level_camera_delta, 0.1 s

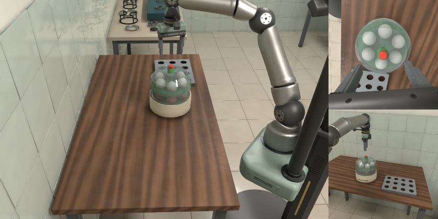R 32 572 1197, 0 100 0, -96 0 -29, 80. Base. Camera 872, 0 60 80, 100 0 0

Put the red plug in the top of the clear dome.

R500498500500500500500 B500500500
